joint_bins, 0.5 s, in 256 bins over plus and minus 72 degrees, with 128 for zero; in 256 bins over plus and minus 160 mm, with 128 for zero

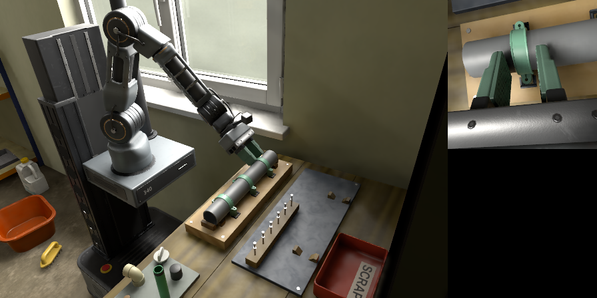R joints -24 9 135 -124 19 -39, 487 136 70, 76 4 -65, 4 -100 -1, 30. Torso joints 344. Base. Camera 961 -568 612, -55 66 -51, 79 61 -7

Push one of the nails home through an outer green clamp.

136 126 113 185 120 67 72 128 128 128 128
